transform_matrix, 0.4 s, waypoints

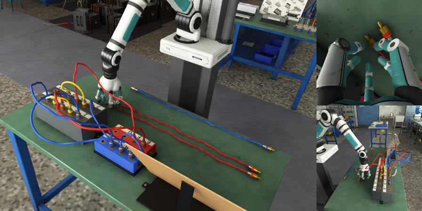R 596 -110 43, 0 -12 -99, 4 99 -12, 43, tips 0 -29 147, 28 -9 147, 16 26 147, -17 23 146, -28 -9 146. Base. Camera 1390 679 798, -70 -44 -57, -57 82 6
matrix: -0.999 0.036 -0.001 0.596 0.036 0.992 -0.120 -0.110 -0.003 -0.120 -0.993 0.043; gripper: 0.043; thumb: 0.000 -0.029 0.147; index: 0.028 -0.009 0.147; middle: 0.016 0.026 0.147; ring: -0.017 0.023 0.146; little: -0.028 -0.009 0.146
base: 0.000 0.000 0.000

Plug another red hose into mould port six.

matrix: -0.999 0.036 -0.003 0.591 0.036 0.992 -0.121 -0.111 -0.002 -0.121 -0.993 0.054; gripper: 0.042; thumb: 0.000 -0.030 0.146; index: 0.028 -0.009 0.146; middle: 0.016 0.024 0.147; little: -0.027 -0.009 0.146
